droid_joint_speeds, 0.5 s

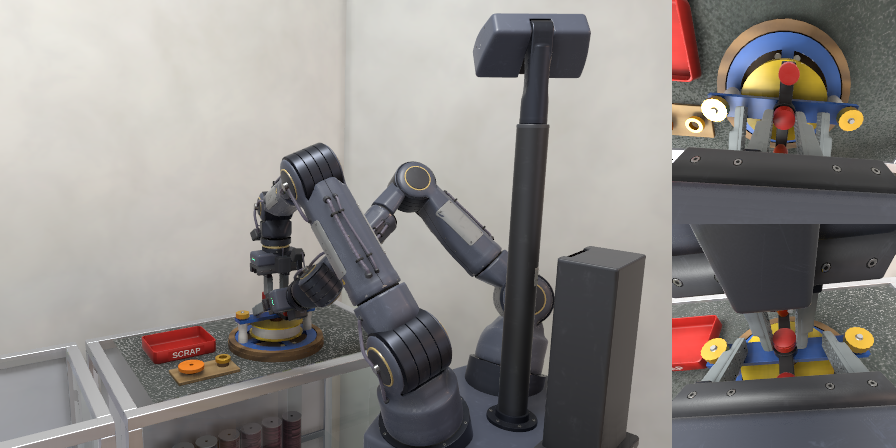R joints -36 58 24 95 -105 80 125, 515 102 89, 86 -20 -46, -23 -97 0, 90. L joints -17 37 3 80 -22 72 14, 518 100 104, 0 0 -100, -23 -97 0, 25. Torso joints 573. Base. Camera -463 923 516, 68 -71 -18, -72 -70 1

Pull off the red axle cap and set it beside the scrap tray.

[0.00, 0.00, 0.00, 0.00, 0.00, 0.00, 0.00, 0.18, -0.01, -0.01, 0.00, -0.05, 0.01, 0.06, -0.01, 1.00, 0.000, 0.000, 0.000, 0.000]
